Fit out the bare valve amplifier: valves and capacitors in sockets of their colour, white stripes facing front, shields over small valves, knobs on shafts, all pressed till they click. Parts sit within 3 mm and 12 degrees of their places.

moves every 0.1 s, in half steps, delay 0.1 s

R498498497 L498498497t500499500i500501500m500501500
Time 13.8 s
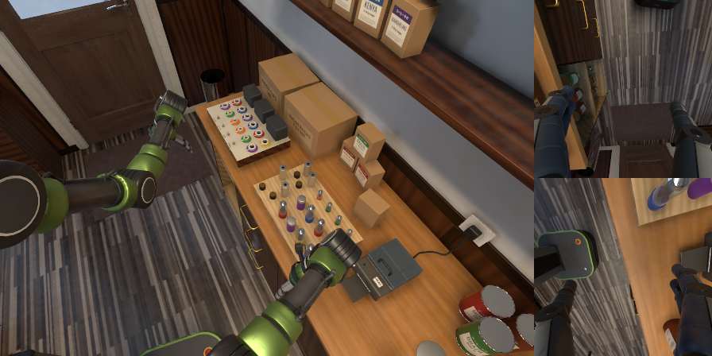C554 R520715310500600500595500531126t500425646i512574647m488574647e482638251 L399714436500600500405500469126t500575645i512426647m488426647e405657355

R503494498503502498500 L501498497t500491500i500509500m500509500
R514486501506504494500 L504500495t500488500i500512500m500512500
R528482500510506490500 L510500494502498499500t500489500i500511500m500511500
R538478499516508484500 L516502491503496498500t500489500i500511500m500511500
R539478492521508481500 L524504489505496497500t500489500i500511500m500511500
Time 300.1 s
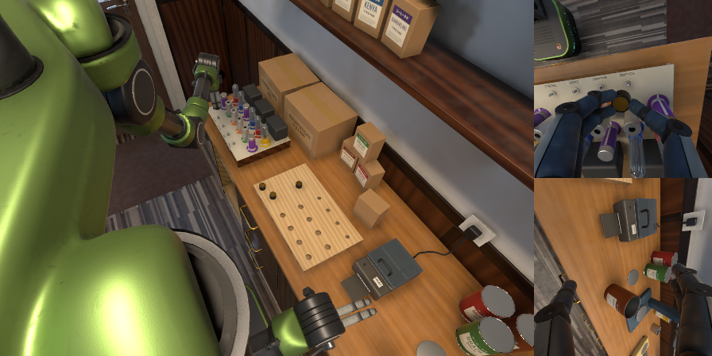C554 R543698285563573524569432527126t500425646i512574647m488574647e442668245 L434716510502600492477508597015t500515644i512483646m488485646e431659411

L497544500
L500524497
hold
hold
hold
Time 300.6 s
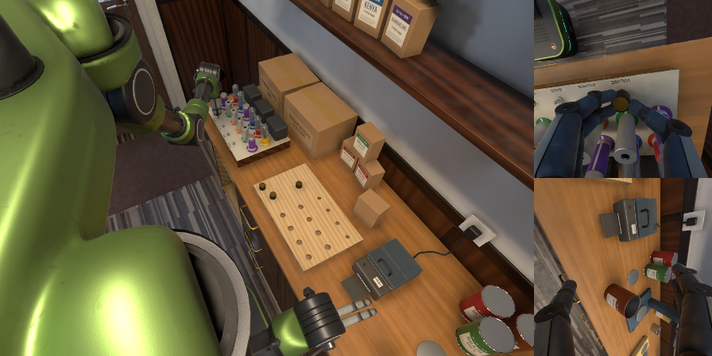C554 R543698285563573524569432526126t500425646i512574647m488574647e442668245 L434724511502600493477507597015t500515644i512483646m488485646e431659412

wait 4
Lt500474487i500526487m500525488
hold
hold
L499504494500498500500
L499510494
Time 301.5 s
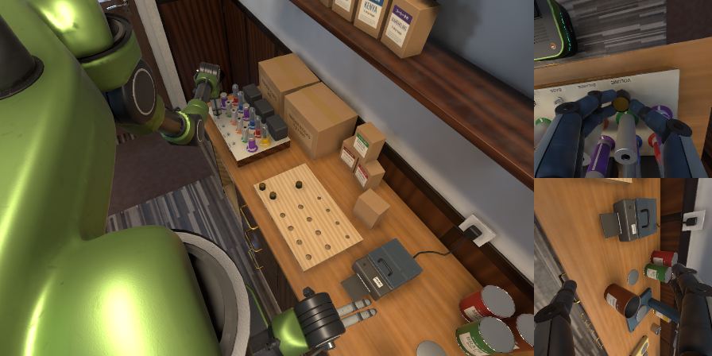C554 R543698285563573524569432527126t500425646i512574647m488574647e442668245 L434724511502600493477507597015t500516644i512483646m488485646e431659412

L499516494501498498500
L500514497
L500514497
L498510499
hold
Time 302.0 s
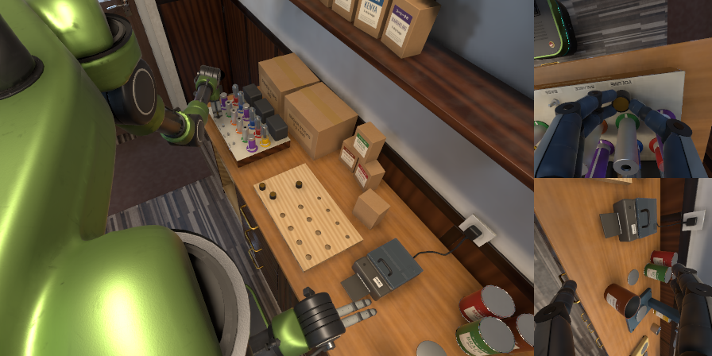C554 R543698285563573524569432527126t500425646i512574647m488574647e442668245 L434728510502600493476507597015t500516644i512483646m488485646e431659412

hold
L500498497
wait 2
L500504497
L498510496
L498516496
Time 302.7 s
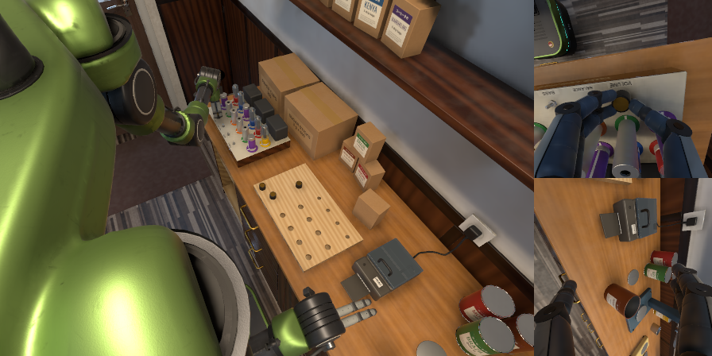C554 R543698285563573524569432527126t500425646i512574647m488574647e442668245 L434729510502600493476507597015t500516644i512483646m488485646e431659412

L498516496
L498520496
L498526496
hold
Lt500472484i500523490m500524489
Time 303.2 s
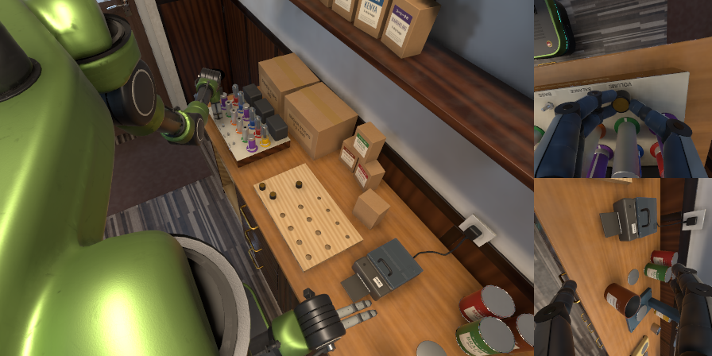C554 R543699284563573525569432526126t500425646i512574647m488574647e442668245 L434730510502600494476506597015t500516644i512483645m488485646e431658413

hold
hold
hold
hold
L497506495
L497492495
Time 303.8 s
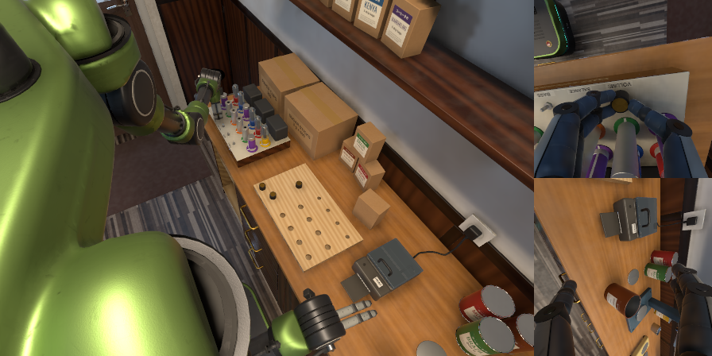C554 R543699285563573525569432526126t500425646i512574647m488574647e442668245 L434730511502600494476506597014t500515643i512482645m488484646e431658413

L497490495
hold
hold
hold
hold
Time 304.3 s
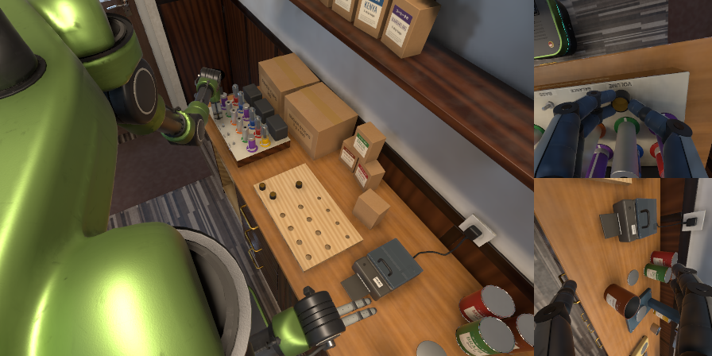C554 R543698285563574524569432527126t500425646i512574647m488574647e442668246 L434730511502600493476507597015t500515643i512482645m488484646e431659412

hold
L498496496t500485494i500512496m500513495
L498498496t500500499i500501500m500501500
Lt500501500i500499500m500499500
L498494496t500502500i500497500m500497500
L497480498t500502500i500496500m500496500
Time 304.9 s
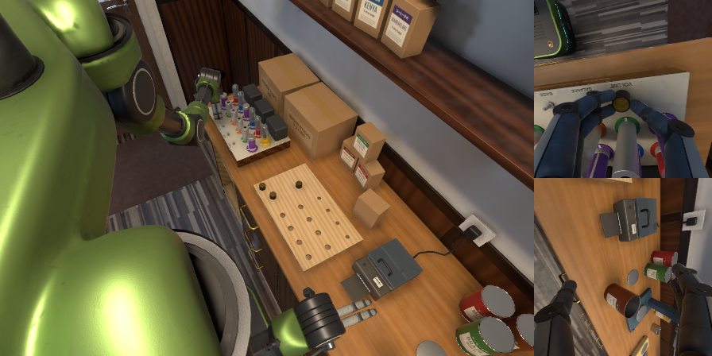C554 R543698285563573524569432526126t500425646i512574647m488574647e442668245 L434729510502600493476507597020t500518644i512481646m488482647e431659412

L498464496t500508500i500491500m500490499
L505444491t500513501i500491501m500487500
L513430480t500510501m500491500
L529428464
L543434445t500502501i500498500
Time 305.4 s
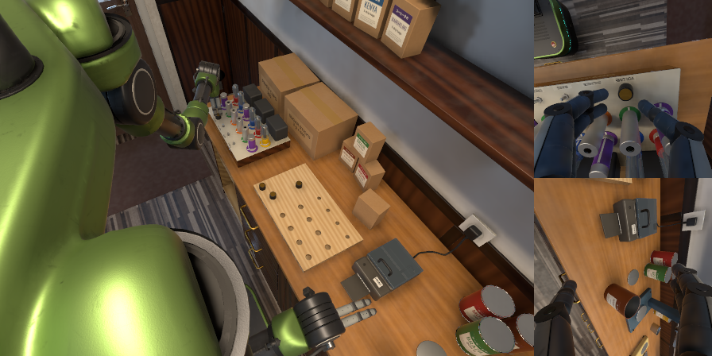C554 R543698285563573524569432527126t500425646i512574647m488574647e442668245 L436718508502600494476507597043t500530645i512471647m488470646e431661408

L561450423
L572464409
L581478398
L583488395
L586492395
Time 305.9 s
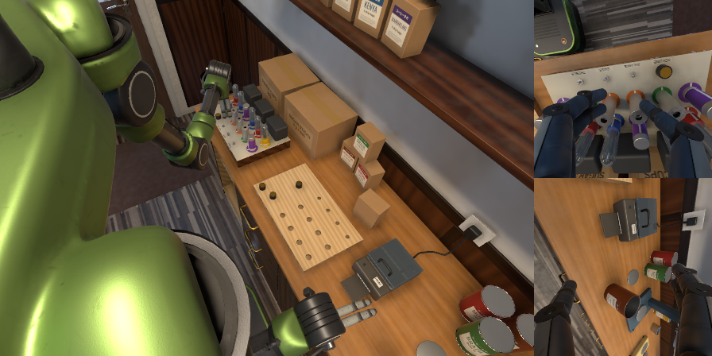C554 R543698285563574524569432526126t500425646i512574647m488574647e442668245 L451711489502600494476506597044t500531646i512470646m488470646e435669392

L587494393
L587494393
L584494393
L584494393
L584494393
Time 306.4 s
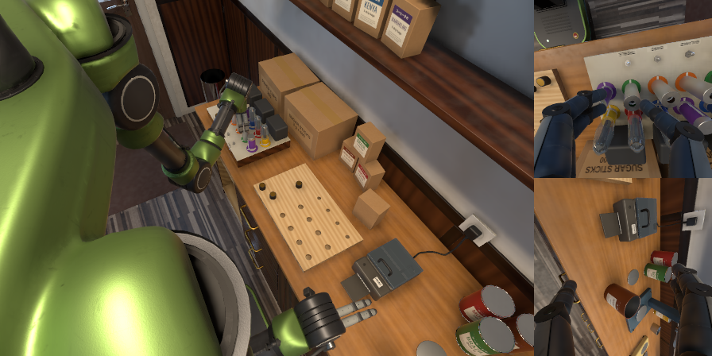C554 R543698285563574524569432526126t500425646i512574647m488574647e442668245 L472710464502600494476506597044t500531646i512470646m488470646e436673377

L586494395
L586494395
L586494395
L587494396
L588496399
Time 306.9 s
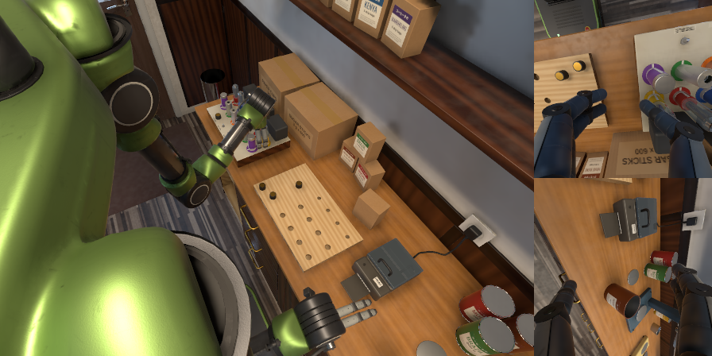C554 R543698285563573524569432526126t500425646i512574647m488574647e442668245 L490709444502600494476506597044t500531646i512470646m488470646e437675368

L593494402
L599494410
L602494420
L598500434
L591508450
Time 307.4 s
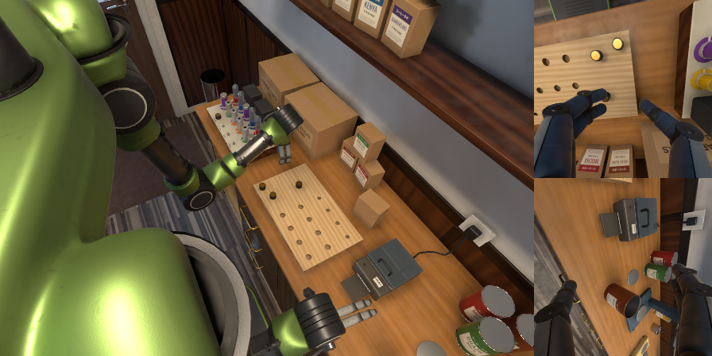C554 R543698285563573524569432526126t500425646i512574647m488574647e442668245 L511708425502600494476506597044t500531646i512470646m488470646e443674368

L575530463
L561552472
L543578481498500499500
L530594485
L516594492
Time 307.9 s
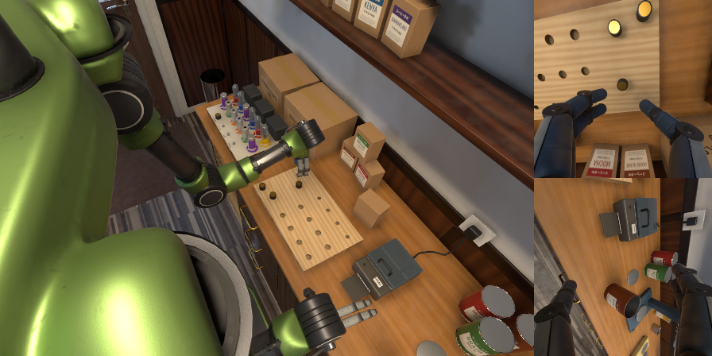C554 R543698285563574524569432526126t500425646i512574647m488574647e442668245 L524720419501600493476507597044t500531646i512470646m488470646e450672369

L507584495
L501562498
L498544499
L498524499
hold
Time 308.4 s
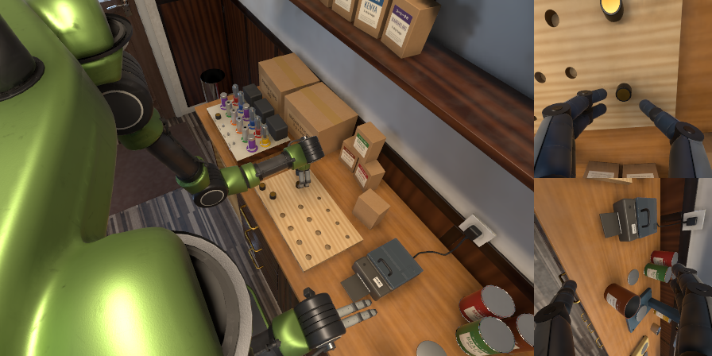C554 R543698285563573524569432526126t500425646i512574647m488574647e442668245 L525734419502600493476507597044t500531646i512470646m488470646e451672369

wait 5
L497498500
hold
hold
L497500500
hold
hold
hold
L498504499t500495500i500505500m500505500
L497510498
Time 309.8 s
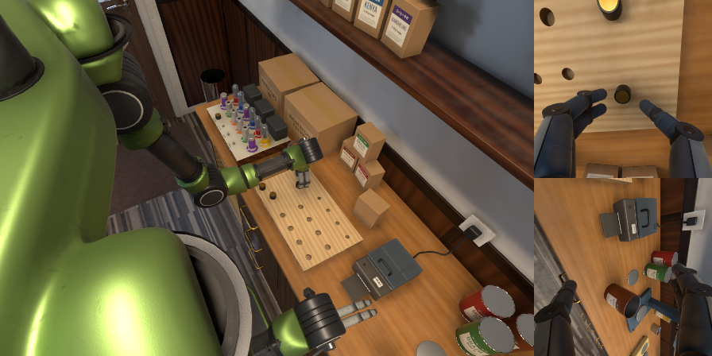C554 R543698285563573524569432526126t500425646i512574647m488574647e442668245 L525735419502600493476507597044t500531646i512470646m488470646e450672369

L497518498t500495500i500505500
L497522498t500495500i500505500m500504500
L498522499t500495500i500505500m500504500
L498520499t500495500i500505500m500504500
Lt500495500i500505500m500504500
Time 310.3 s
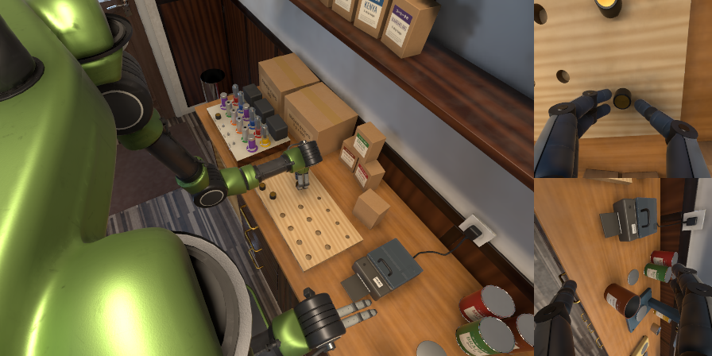C554 R543698285563573524569432526126t500425646i512574647m488574647e442668245 L525739419502600493476507597028t500523646i512478646m488477646e451672369

L498504499500500500500t500495500i500505500m500504500
Lt500495500i500505500m500504500
Lt500500499i500499500m500504500
Lt500501500i500499500m500504501
L497498500m500501500
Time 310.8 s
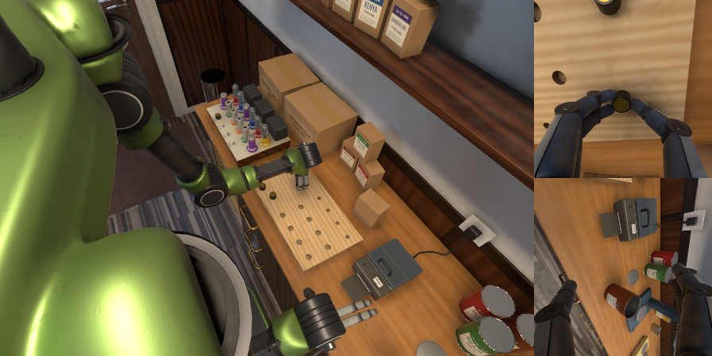C554 R543698285563573524569432526126t500425646i512574647m488574647e442668245 L525740419502600493476507597021t500519646i512481647m488482647e451672369

L497484500t500486495i500511497m500507497
L497466500t500476490i500518494m500514494
L493438505t500479491
L487418510t500479490i500519492m500516493
L471404523t500480491
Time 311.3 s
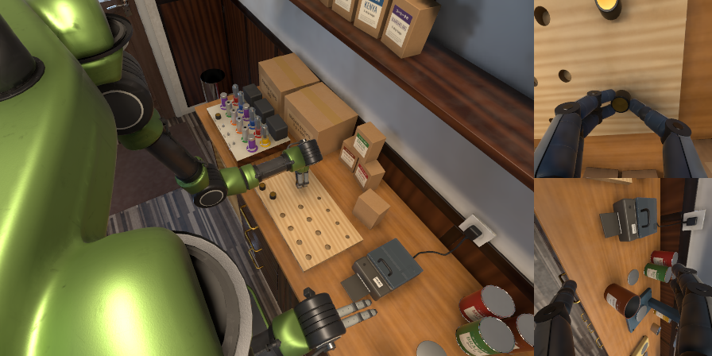C554 R543698285563574524569432526126t500425646i512574647m488574647e442668245 L524733420502600493476507597016t500516644i512482647m488483646e449672369

L456402536t500478489i500522491m500519492
L438414556t500475487i500524490m500521491
L424432567t500472485i500526488m500523489
L412452579
L405468585t500473485i500527488
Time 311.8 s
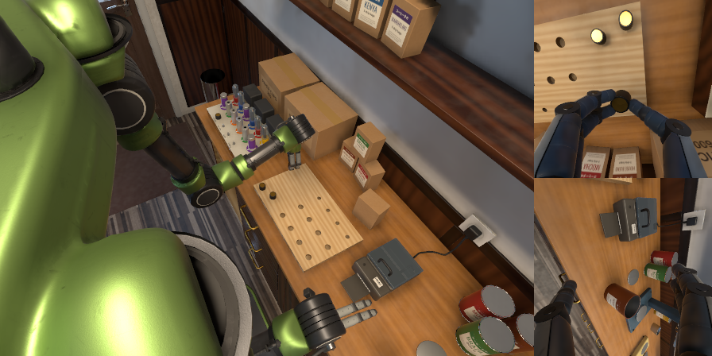C554 R543698285563573525569432526126t500425646i512574647m488574647e442668245 L513715430502600493476507597015t500515644i512482647m488484646e444673370

L401476590t500478489i500523490m500519492
L399480589i500522491
L398482590t500481492i500520492m500516493
L398482590
L400482591t500480490i500521491m500518492
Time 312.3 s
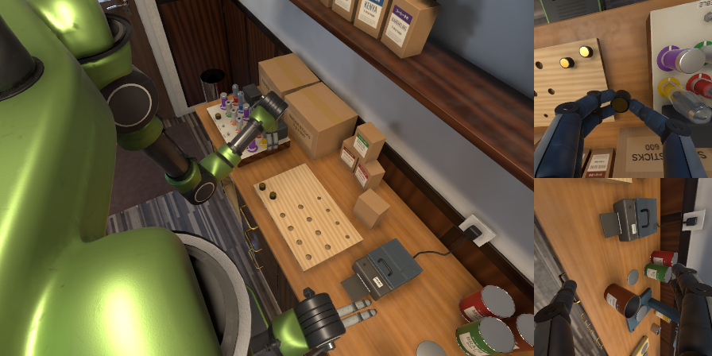C554 R543698285563573525569432526126t500425646i512574647m488574647e442668245 L492710449502600493476508597016t500515644i512482647m488484646e440674373

L400482591t500477488i500523490m500520491
L398482590t500474486i500526488m500522490
L398480590t500479490i500522491m500518492
L398480590t500482492i500520492m500516493
L398482590t500479490i500522490m500519492
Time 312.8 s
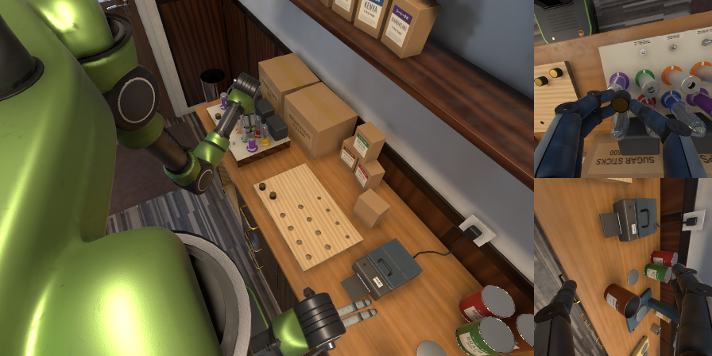C554 R543698285563573525569432526126t500425646i512574647m488574647e442668245 L470707470502600492476508597015t500515644i512482647m488484646e438672382

L398484590t500476488i500525489m500521491
L401490587t500478490i500522490m500519492
L410504579t500476488i500525489m500521490
L421520568t500473486i500527488m500523489
L437542554
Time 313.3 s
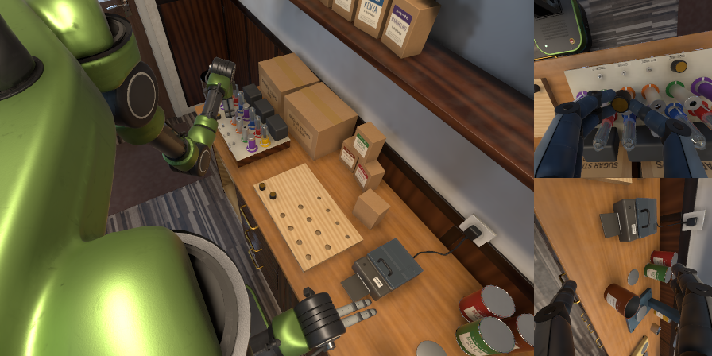C554 R543698285563573524569432527126t500425646i512574647m488574647e442668245 L449706489502600492476508597015t500515644i512482646m488484646e434668395

L452560541
L469572524i500527487
L483572512
L493560502
L497542498
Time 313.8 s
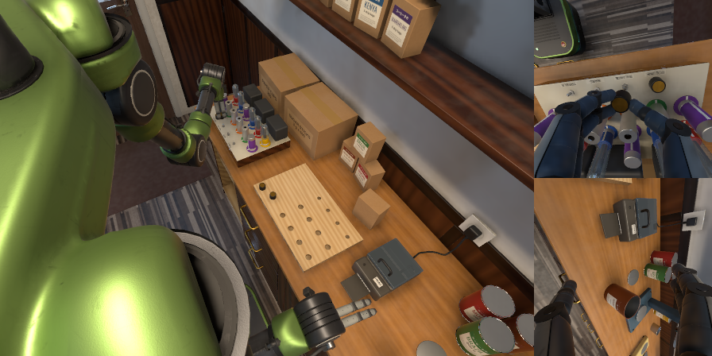C554 R543698285563573524569432527126t500425646i512574647m488574647e442668245 L441721497502600492476508597015t500515644i512482646m488484646e432666398

L498522496t500476488i500525488m500521490
Lt500481492i500521491m500517493
Lt500482492i500520491m500516493
hold
L500498497i500520492
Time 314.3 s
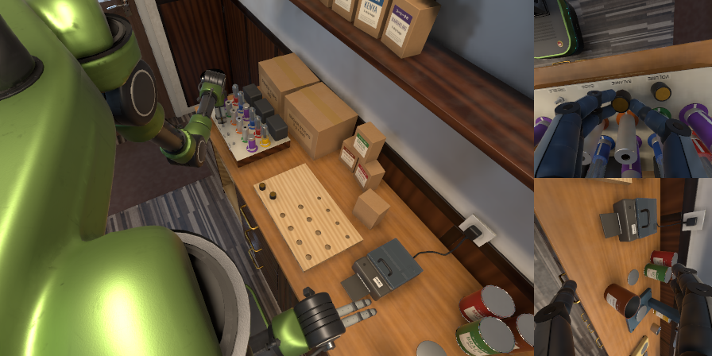C554 R543698285563573524569432527126t500425646i512574647m488574647e442668245 L441724497502600493476507597016t500516644i512482646m488484646e432667398

hold
hold
hold
L501496496
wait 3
L500506497
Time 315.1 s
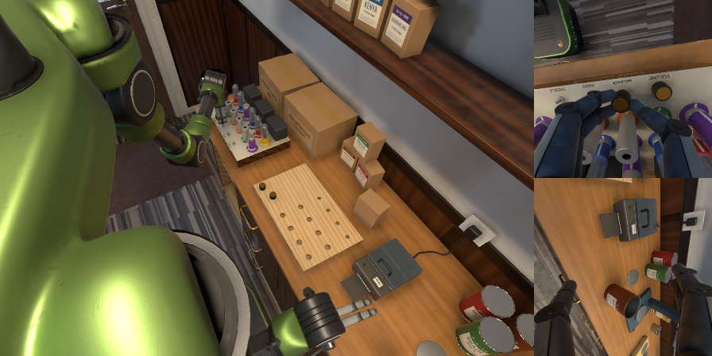C554 R543698285563573524569432527126t500425646i512574647m488574647e442668245 L441724496502600493476507597016t500516644i512482646m488484646e432667398

L501514498502502501500
L501518498
L500516497
L500514497
L500512497
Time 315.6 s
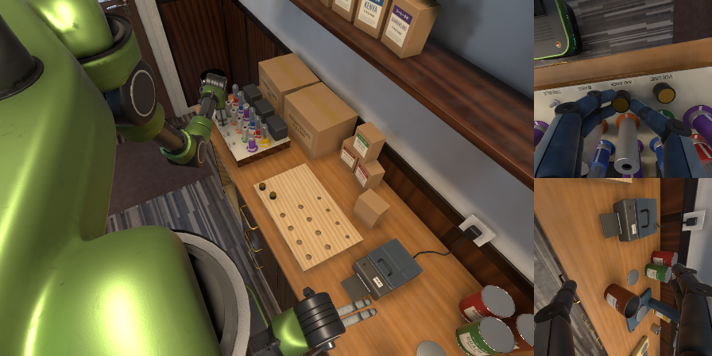C554 R543698285563573524569432527126t500425646i512574647m488574647e442668245 L441727497501600493477507597016t500516644i512482646m488484645e432667397

hold
Lt500479490i500522490m500518492
Lt500481492i500520491m500516493
hold
hold
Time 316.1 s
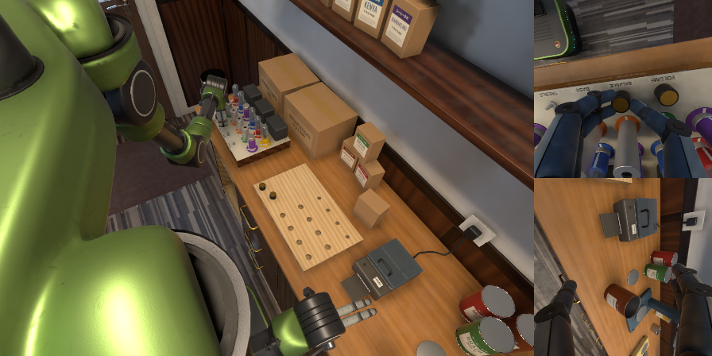C554 R543698285563574524569432527126t500425646i512574647m488574647e442668245 L441728497501600493477507597016t500516644i512482646m488484645e432667398

L498502496
L497510498
L497516498
L497518498
L497518498t500478490i500522491m500518493
L497522498t500475488i500524489m500520491
